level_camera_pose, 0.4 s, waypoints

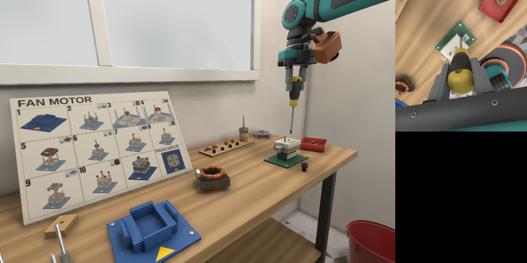R 338 7 642, -1 100 0, 100 1 6, 31. Camera 262, -1 22 97, 100 5 0
R585502411499600500600501506031

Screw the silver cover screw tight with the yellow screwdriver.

R588503409500600500598500520022
